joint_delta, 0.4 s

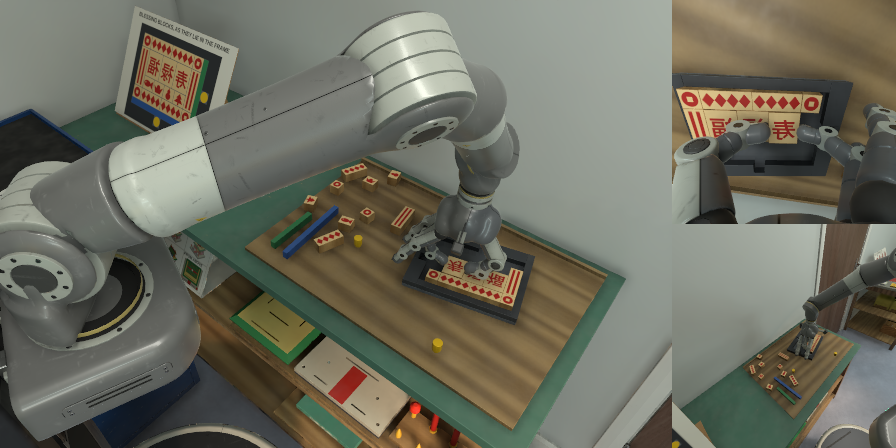R joints 27 63 38 88 -61 55 -109, 662 1 46, -2 3 -100, -57 82 3, 32, tips 0 -29 158, 30 108 169, 0 26 161, -30 108 169. Torso joints 839. Camera 124 -485 805, 36 64 -68, 87 -49 0

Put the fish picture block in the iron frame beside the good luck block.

R500499500501500500500506t500497500i500511492m500503500r500512492
